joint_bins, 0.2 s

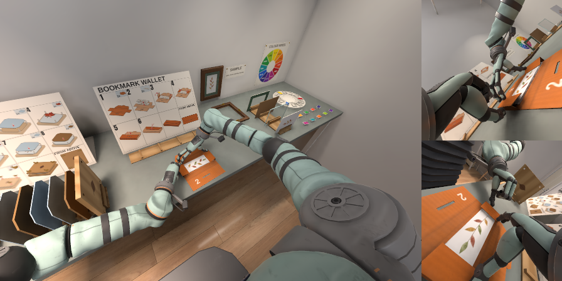R joints 48 45 -37 66 125 -94 -51, 518 -240 10, -5 3 -100, -4 100 3, 81, tips 13 -31 89, 17 104 94, 3 111 91. L joints 64 16 -91 86 -19 -62 124, 484 -149 36, 56 -41 -72, -57 43 -70, 1, tips 13 -15 104, 16 -27 66, 5 -30 61. Torso joints 251. Base. Camera 126 -46 578, 57 -41 -72, -53 -85 6

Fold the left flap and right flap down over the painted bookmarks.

128 128 128 128 128 128 128 255 128 128 128 128 131 126 128 128 128 129 124 129 123 128 130 127 2 128 128 128 128 128 128 128 128 128 128 128 128 128
